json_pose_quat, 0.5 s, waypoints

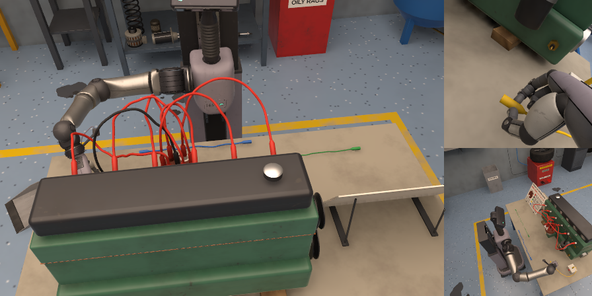R 436 -426 59, -7 34 -94, 100 8 -5, 2, tips 15 28 90, 15 47 92, 6 38 53, -8 36 48. Base. Camera 1334 -49 1102, -69 4 -72, 9 100 -4
{"arm": {"position": [0.436, -0.426, 0.059], "rotation": [0.144, -0.670, -0.722, -0.100], "gripper": 0.002, "thumb": [0.015, 0.028, 0.090], "index": [0.015, 0.047, 0.092], "middle": [0.006, 0.038, 0.053], "ring": [-0.008, 0.036, 0.048]}, "base": [0.000, 0.000, 0.000]}

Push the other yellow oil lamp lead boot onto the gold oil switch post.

{"arm": {"position": [0.487, -0.423, 0.066], "rotation": [0.148, -0.863, -0.461, -0.146], "gripper": 0.001, "thumb": [0.016, 0.035, 0.087], "index": [0.016, 0.040, 0.088], "ring": [-0.008, 0.036, 0.047]}}
